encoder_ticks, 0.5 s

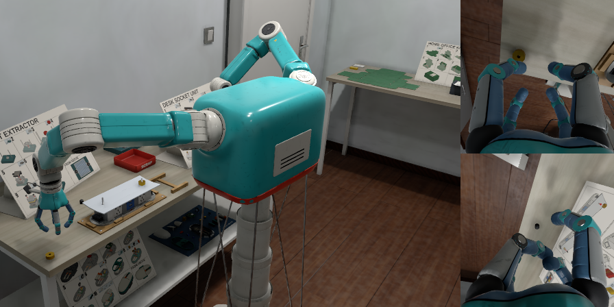R joints 110 57 -123 122 98 -49 94, 376 -222 146, 0 0 -100, 94 -34 0, 0, tips 0 18 98, 33 0 123, 0 19 87, -33 0 123. L joints 65 102 -97 106 -82 53 -10, 326 553 94, 0 -1 -100, 92 -39 0, 43, tips 0 28 123, 28 0 123, 0 -28 123, -28 0 123. Torso joints 484. Base. Camera -849 1152 912, 59 -70 -41, -75 -66 4
3304,2693,648,3432,3160,1496,3122,0,0,18,98,33,0,123,0,19,87,-33,0,123,2786,3210,941,3251,1110,2653,1936,43,0,28,123,28,0,123,0,-28,123,-28,0,123,484,0,0,2048

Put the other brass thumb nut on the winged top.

3304,2692,647,3432,3159,1496,3123,0,0,22,90,34,0,123,0,20,91,-34,0,123,2781,3178,856,3162,1151,2573,1983,43,0,28,123,29,0,123,0,-29,123,-28,0,123,485,0,0,2048
